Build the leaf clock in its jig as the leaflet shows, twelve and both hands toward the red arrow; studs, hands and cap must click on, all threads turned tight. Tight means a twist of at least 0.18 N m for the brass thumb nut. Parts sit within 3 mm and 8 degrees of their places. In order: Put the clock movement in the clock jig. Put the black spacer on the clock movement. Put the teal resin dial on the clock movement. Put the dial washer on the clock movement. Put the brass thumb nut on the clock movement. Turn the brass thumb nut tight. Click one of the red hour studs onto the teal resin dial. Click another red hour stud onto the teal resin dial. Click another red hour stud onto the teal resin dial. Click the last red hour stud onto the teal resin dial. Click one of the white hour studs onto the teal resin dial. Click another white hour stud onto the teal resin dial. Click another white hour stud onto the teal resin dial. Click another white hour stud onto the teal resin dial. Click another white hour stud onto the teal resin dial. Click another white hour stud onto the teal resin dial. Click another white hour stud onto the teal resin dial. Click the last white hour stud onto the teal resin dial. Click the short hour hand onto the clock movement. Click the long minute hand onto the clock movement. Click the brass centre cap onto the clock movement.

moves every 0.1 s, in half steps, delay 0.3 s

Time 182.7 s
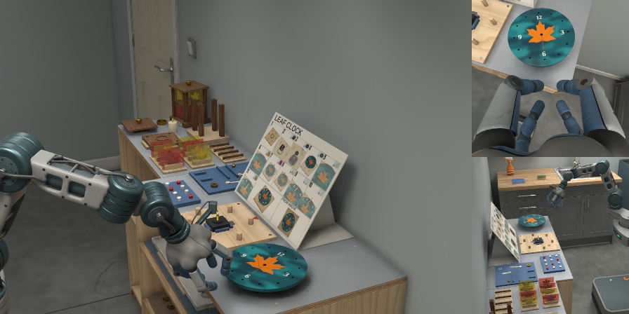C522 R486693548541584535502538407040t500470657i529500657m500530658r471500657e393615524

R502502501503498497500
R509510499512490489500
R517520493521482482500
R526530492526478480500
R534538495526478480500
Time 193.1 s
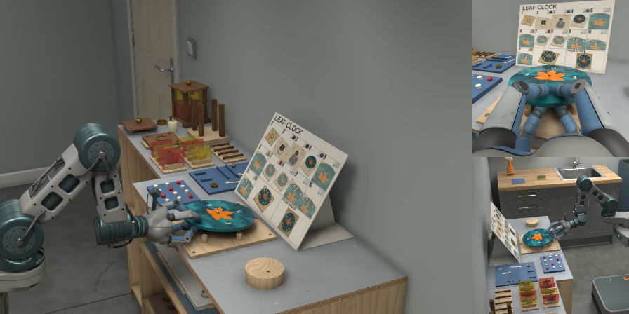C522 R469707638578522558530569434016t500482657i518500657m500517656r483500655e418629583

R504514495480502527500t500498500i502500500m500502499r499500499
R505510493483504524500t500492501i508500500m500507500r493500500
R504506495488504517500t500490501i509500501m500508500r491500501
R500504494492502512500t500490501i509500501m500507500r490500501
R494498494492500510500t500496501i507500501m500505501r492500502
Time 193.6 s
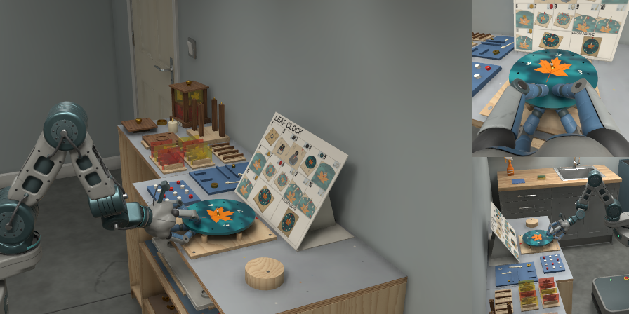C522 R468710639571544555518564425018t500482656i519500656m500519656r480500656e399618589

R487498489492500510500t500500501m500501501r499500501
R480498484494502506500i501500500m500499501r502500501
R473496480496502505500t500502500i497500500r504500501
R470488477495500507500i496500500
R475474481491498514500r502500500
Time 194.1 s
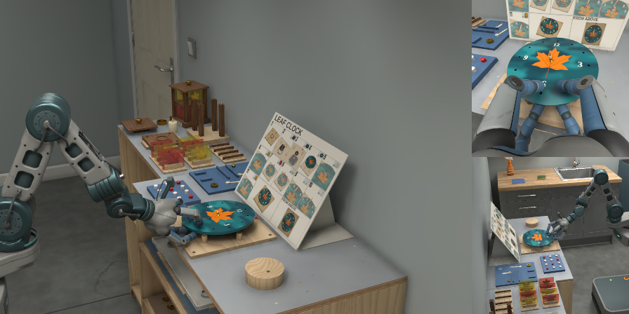C522 R467711637566556550510559420038t500472657i530500657m500528657r470500657e390614590

R483458488484498522500
R491462495485500518500
R497480497
hold
hold
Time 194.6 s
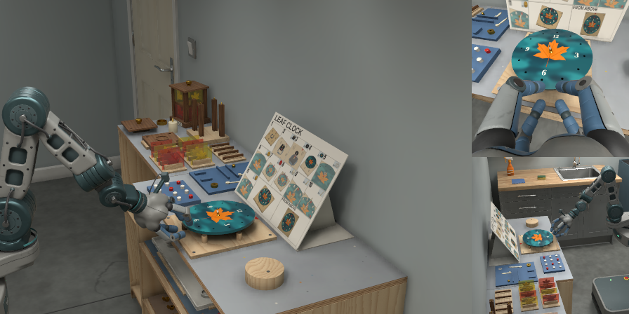C522 R460706632559567545505553415034t500473657i527500657m500527657r474500658e377609588

R517496489495506509500t500502500i498500500m500498500r502500500
R538492475490512518500t500512500i488500500m500488500r512500500
R560486462488514521500
R576482453489512519500t500512500i488500500m500488500r512500500
R587482452489512519500t500503499i495500498m500495498r505500498
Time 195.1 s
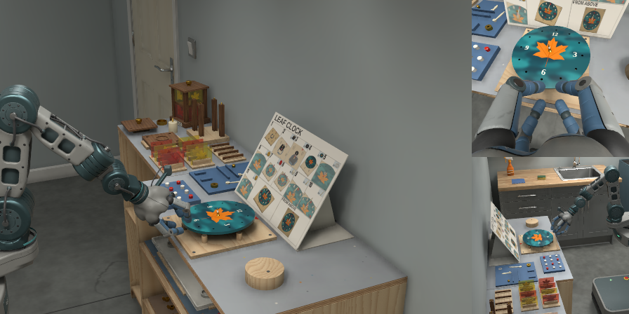C522 R461704630556572540500549413034t500474657i526500657m500526657r474500657e373608588

R592488462489514519500t500510495i486500492m500485492r515500492
R593496484489514519500t500503499i496500498m500495498r505500498
R590500502489512519500t500510496i487500494m500487494r514500494
R586506514491510514500t500503499i495500499m500495498r505500498
R577514517t500501499i498500499m500498499r502500499
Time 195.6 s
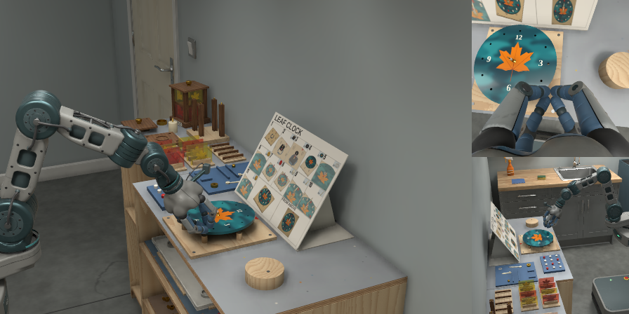C522 R481700619545585526481537409006t500487656i512500656m500512656r488500656e389612587

R549520511498502499500t500499501i502500501m500501501r500500501
R523524506t500502499i499500499m500498499r503500499
R506514506
R499504508
R495500507
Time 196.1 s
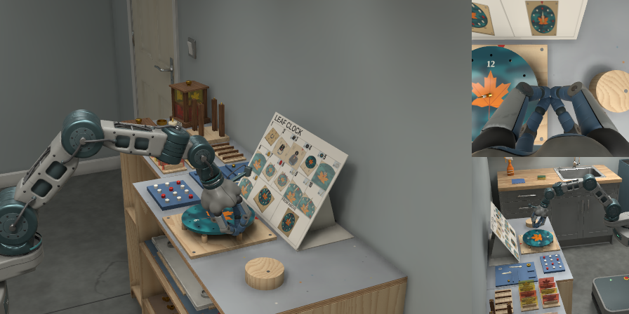C522 R501704621536592516470528409005t500488657i512500656m500512656r488500657e410625591

R495498507t500502499
R497498508m500497499
R497500508
hold
R499500504
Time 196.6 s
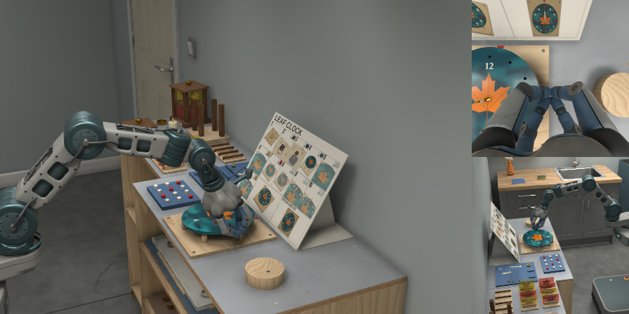C522 R501706623537591517471529409005t500488657i512500656m500512656r489500657e410626592

hold
R499500502
hold
R497500501
R497500503
R498500506
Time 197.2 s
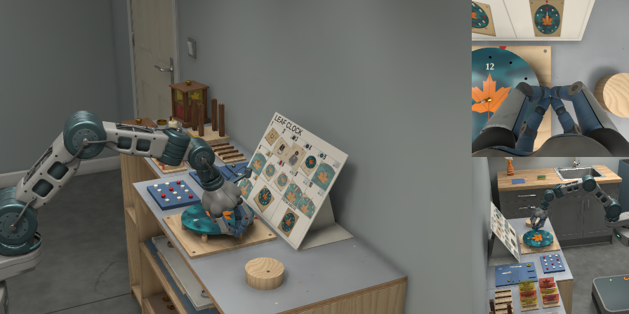C522 R500706624538591517471529409005t500488657i512500656m500512657r489500657e410626593

R497502508
hold
hold
hold
R496500505
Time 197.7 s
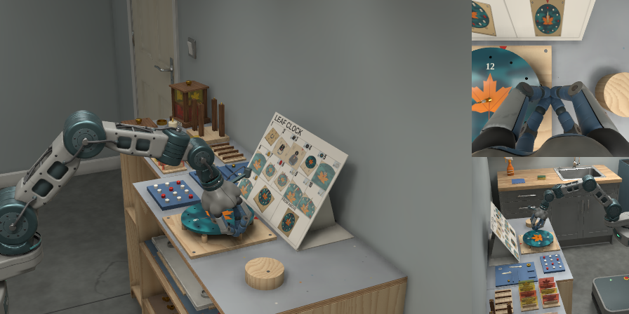C522 R500706624538591516470529409005t500488657i512500656m500512657r490500656e409626593

R492500504
R490500503
R490500503r502500499
R491502501
R491502501r501500499
R493500502
R492500504
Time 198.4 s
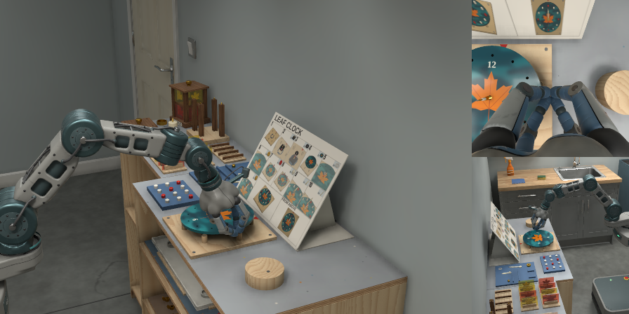C522 R499706624538591517470529409005t500488657i512500656m500512657r490500656e408625593

R494500504t500501499
hold
hold
hold
R502498507
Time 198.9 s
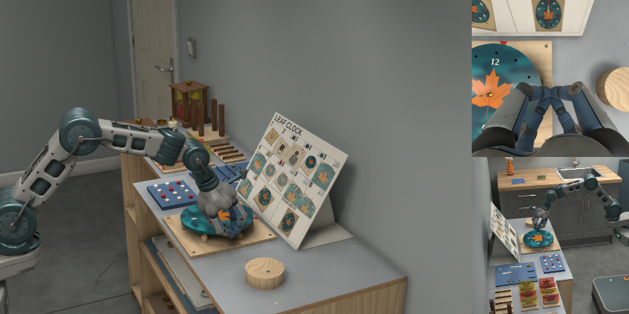C522 R497706623538591516470529409005t500488657i512500656m500512657r489500656e407624593

R504498508
R506500508
R507500509
R507498509
R506498508
R506500508m500498498
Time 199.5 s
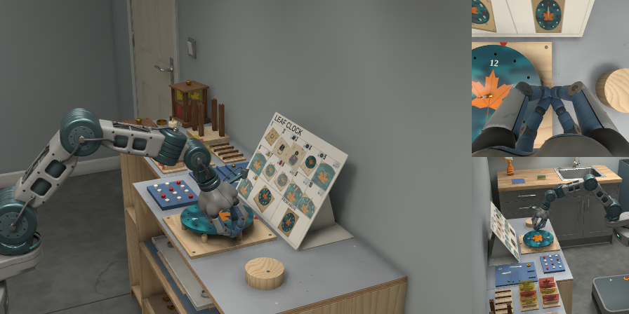C522 R498706623538591516470529409005t500488657i512500656m500512657r489500656e408624593

R506500508
R504498506
R502498501
R501498498m500497499
R501498496
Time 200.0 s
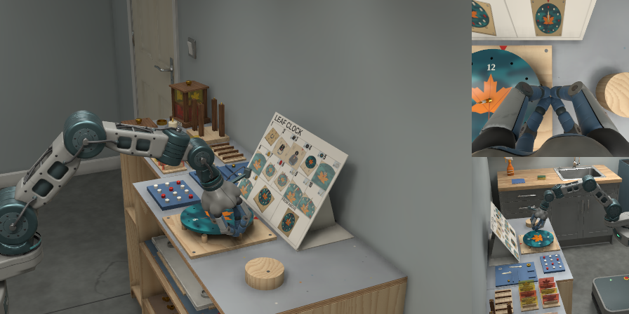C522 R500706624537591516470529409005t500488656i512500656m500512656r490500656e410626593

R505498493
R505498491
R503500492
R502498494t500502500
R501498496
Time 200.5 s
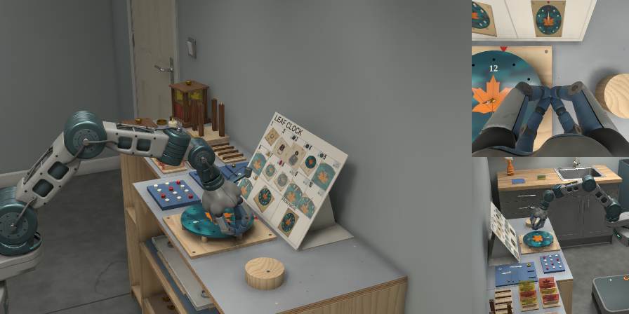C522 R500706624537591517471529409005t500488656i512500656m500512656r489500656e410626593

Rt500502499
Rt500502499r503500499
hold
R498498499
R486484493499498502500t500495500i505500500m500504500r495500500
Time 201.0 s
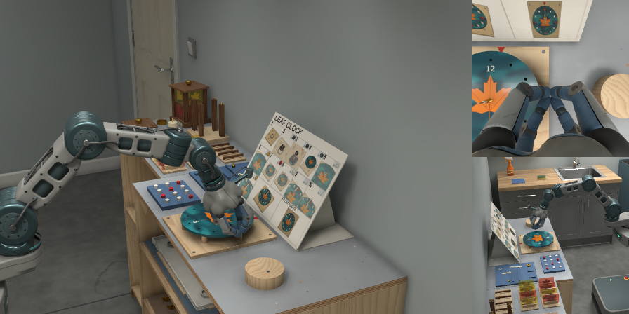C522 R501705623538591517471529409005t500488657i512500656m500512656r489500656e410626592

R469468487499494504500t500487500i518500502m500517501r482500501
R442464484494484506500t500475501i526500502m500526501r475500501
R421472485490474509500t500481500i523500501m500524501r476500501
R402484489488468511500t500484500m500515500
R392492487487468512500t500493500
R387496490487470512500
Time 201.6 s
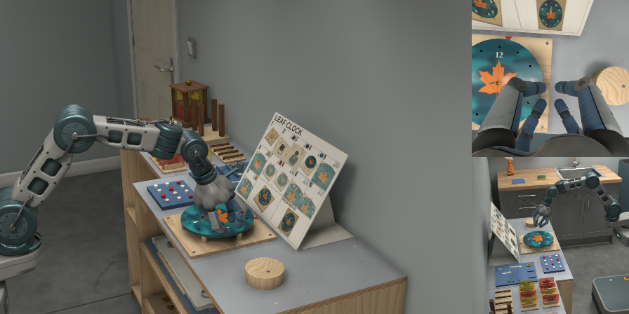C522 R495700620535592517475526407029t500476657i525500657m500524657r476500657e405621590

R387498490487470512500
R387498490487468512500
R387498490486468514500
R387498490486468514500
R387498490487468512500
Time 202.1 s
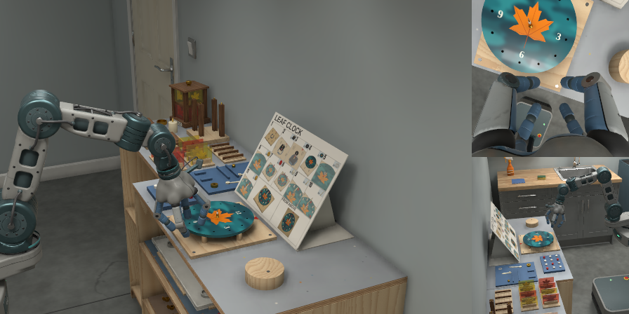C522 R463698617520597514504514401060t500461657i539500657m500539657r461500658e386611588

R387498490487470512500
R395498490487472512500
R434500494490482509500
hold
R498500499499498504500
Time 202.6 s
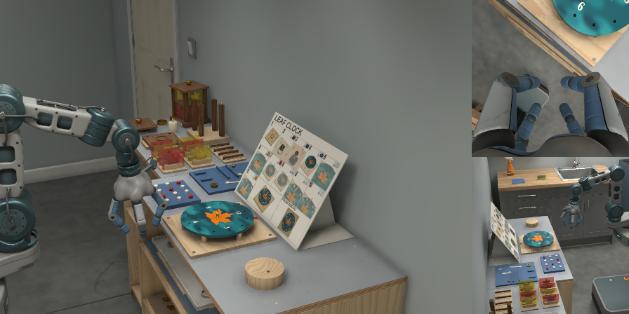C522 R433697614508599507531504405060t500461657i539500657m500539657r461500658e366607585

R500500500
hold
Ri501500500r499500500
Rt500492502i513500503m500508502r488500502
Rt500478504i542500503m500525505r458500502
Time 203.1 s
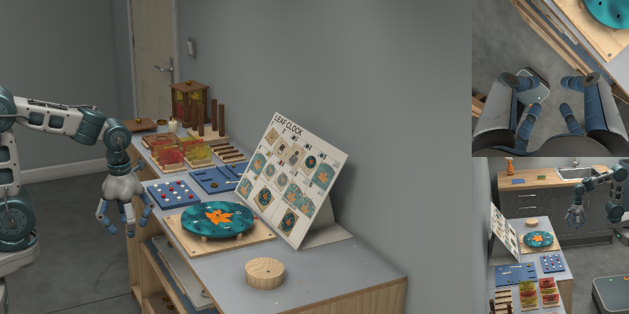C522 R427697613504600504536502407060t500461658i539500657m500539657r461500658e361607585

Rt500458503i562500495m500538504r438500495
Rt500457499i568500482m500546498r432500482
Ri543500484m500535496r456500484
Rt500483496i523500487r476500486
Rt500493498i513500490r488500491
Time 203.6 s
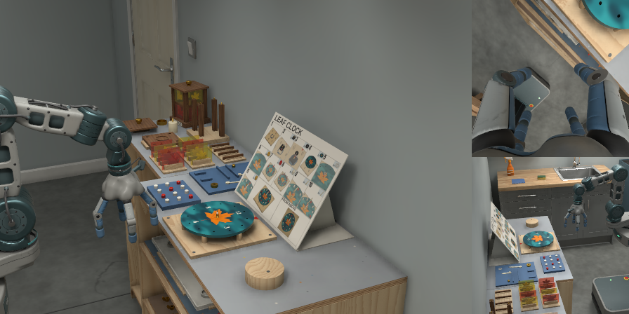C522 R427697613504600504536502407116t500431662i583500660m500566662r417500660e361607585

Ri510500492r491500492
R496500501500498500500t500505499m500495499
R475500500494488504500t500512500m500488500
R455498497491478507500
R465498496494482506500t500511499m500490499
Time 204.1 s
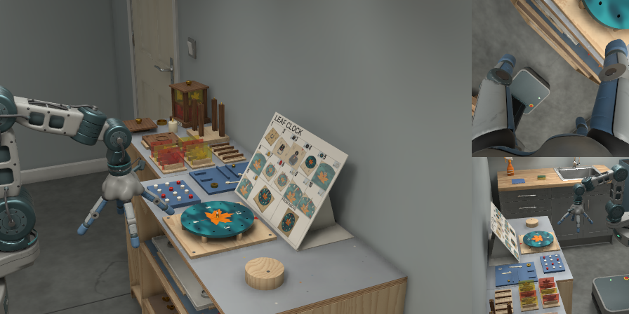C522 R427697613504600504536502407161t500407658i620500641m500594658r380500642e361607585

Rt500511499m500490499
Rt500511500m500490500
Rt500512500m500488500
Rt500513500m500488500
R500500500t500512500m500489500
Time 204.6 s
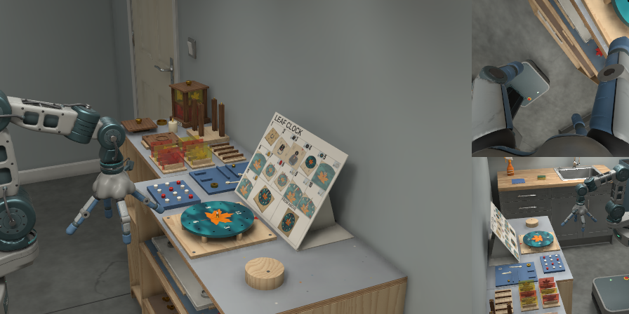C522 R421697612500600500547500412133t500425657i624500638m500577658r376500638e358607584

Rt500512500m500489500
Rt500512500m500488500
Rt500512500m500488500
Rt500512500m500488500 B500500506
Rt500512500m500488500 B500500516
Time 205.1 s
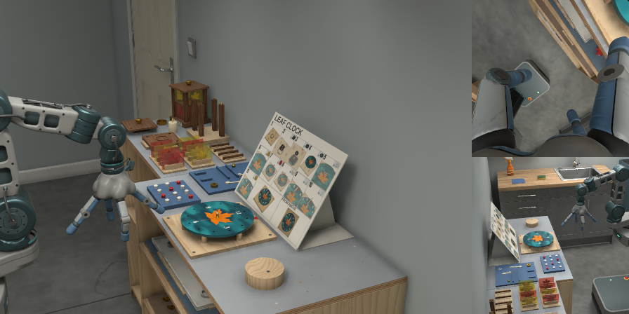C522 R421697612500600500547500412103t500441657i624500638m500563658r376500638e358607584

Rt500512500m500488500 B500500529
R497500501t500512500m500487500 B500500540
Rt500512500m500487500 B500500549
Rt500512500m500487500 B500500557
R499500502t500512500m500487500 B500500564
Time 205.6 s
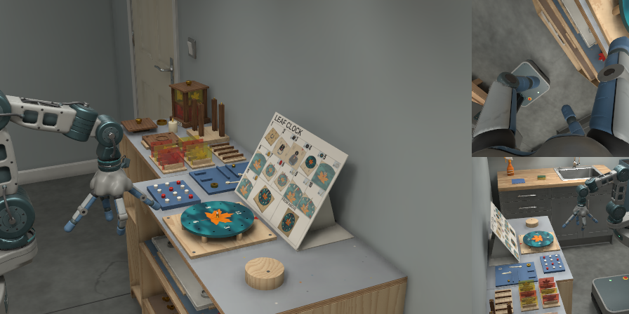C522 R417697618500600500552500415064t500462658i624500638m500544658r376500638e357607586

Rt500505500m500487500 B500500570
Rt500505500m500492500 B500500574
Rt500506497m500491496r501500500 B500500576
Rt500502500m500496500r500500499 B500500577
Rt500506497i499500501m500489495r502500501 B500500576
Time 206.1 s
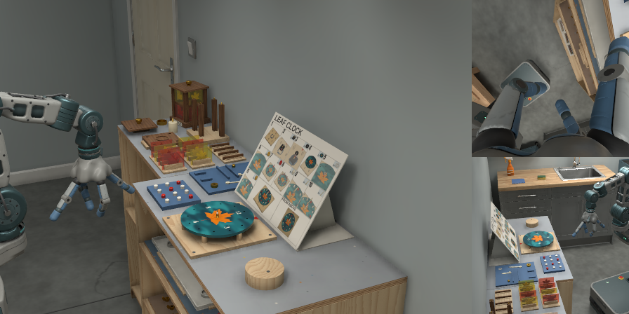C522 R397697640500600500571500430030t500477658i624500638m500526658r376500638e348607594

Rt500510495i496500504m500482491r504500504 B500500573
Rt500501499i500500499m500498499r499500500 B500500569
Rt500503499i498500501m500496498r501500501 B500500563
Rt500492504i502500498m500511506r497500497 B500500555
Ri502500498r498500498 B500500545
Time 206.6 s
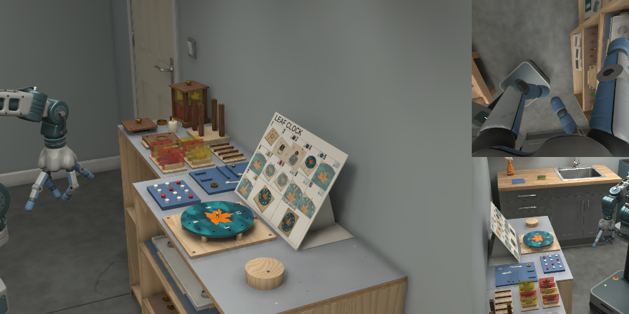C522 R368697659500600500588500453005t500487653i622500640m500511652r378500640e334607601

B500500535
R502500499m500504502 B500500525
B500500514
R504500498 B503500505
B512500503
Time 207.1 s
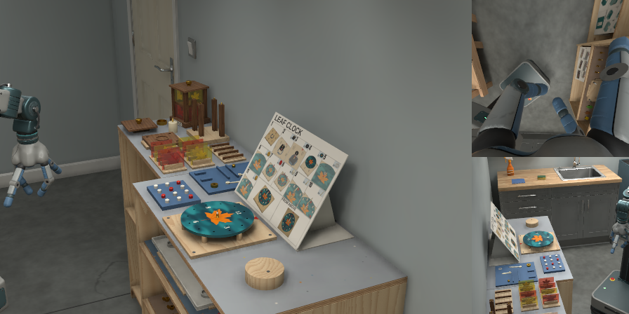C522 R348697666500600500595500469021t500480657i624500638m500519657r376500638e324607603

B525500507
B538500512
B548501516
B555501518
B559501519
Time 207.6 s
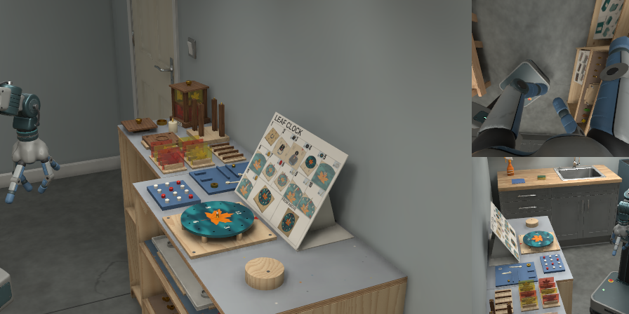C522 R347697674500600501596500472022t500480657i624500638m500520657r376500638e324607608

R501500502 B559501518
B555501518
B548501516
B538501513
B526500507
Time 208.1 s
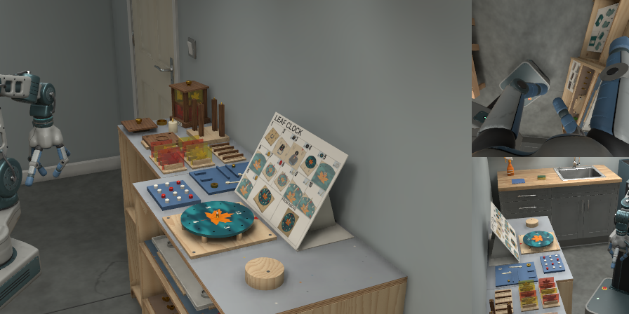C522 R349697705500600500598500479022t500480657i624500638m500520657r376500638e330607636

B512500502
B504500496
B505500488
B510500476
B514500466
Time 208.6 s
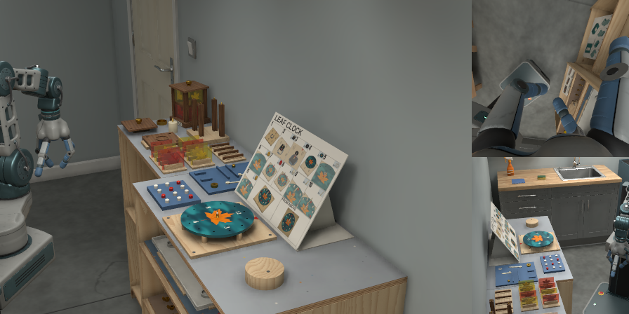C522 R350697720500600500598500483022t500480657i624500638m500520657r376500638e333607654

R503500501 B518499456
B521499447
B524499441
R502500499 B528498435
B530498429
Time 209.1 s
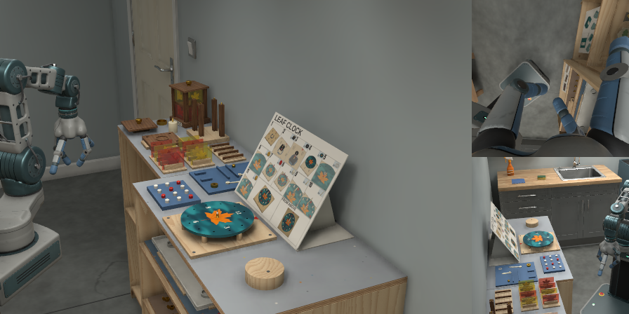C522 R366697724500600500596500471022t500480657i624500638m500520657r376500638e341607660

B531498426
R502500499 B533498424
B534497421
B533497421
B532497425
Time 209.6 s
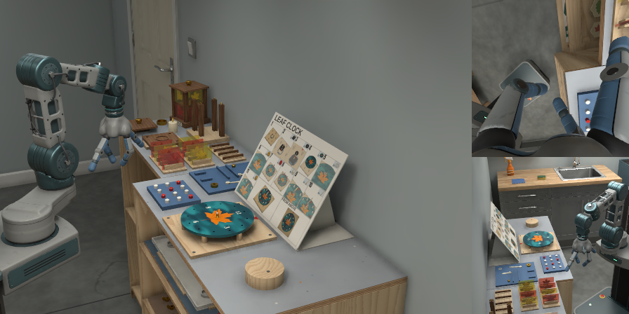C522 R404697726500600500585500447022t500480657i624500638m500520657r376500638e361607670

B531498430
B529498434
B527498438
B524498444
B520499454
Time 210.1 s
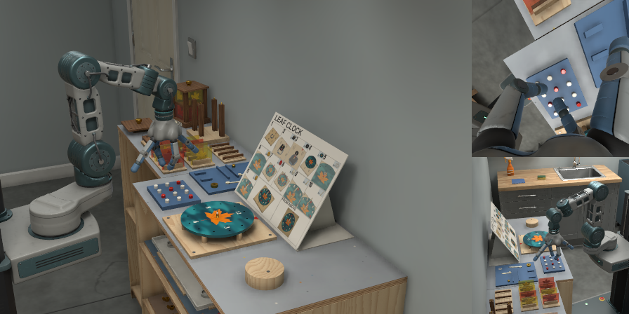C522 R445697718500600500566500424022t500480657i624500638m500520657r376500638e388607676

R497500501 B516499463
B512499472
B508499481
B504499491
R497498501
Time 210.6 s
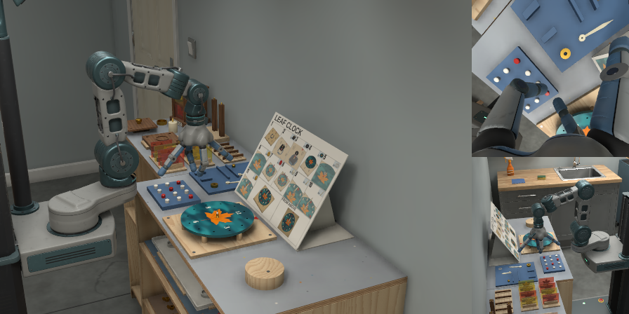C522 R469697706500600500550500413022t500480657i624500638m500520657r376500638e407607676

hold
hold
hold
R500500504500484500500 B500500500
R502500511500468500500
R504500518498462499500
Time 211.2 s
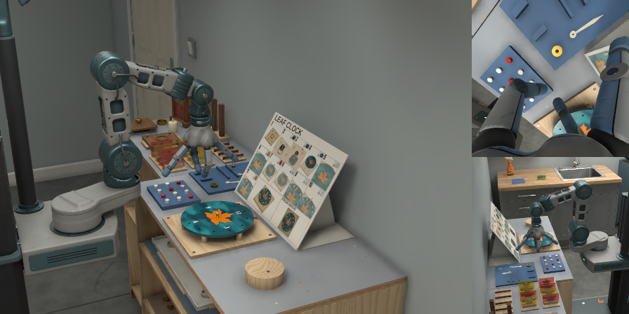C522 R471697704500600500548500412022t500480657i624500638m500520657r376500638e410607675

R504500523498462499500
R503500527500462500500
R503500531499462502500
R506500536497462501500
R506500541498462499500
